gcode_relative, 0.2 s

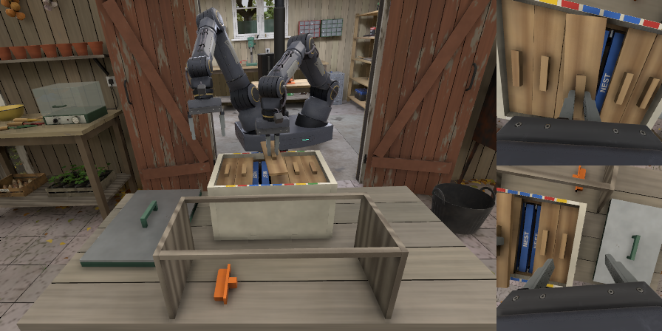R 406 -411 342, 26 0 -97, 0 -100 0, 92. L 464 -196 269, 1 0 -100, -15 -99 0, 15. Base. Camera 1313 -460 639, -89 18 -43, 22 97 -5

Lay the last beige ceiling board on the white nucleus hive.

T2 G91 G1 X-0.3 Y-27.7 Z-5.6 A0.4 B-0.1 C-3.7 S0.2
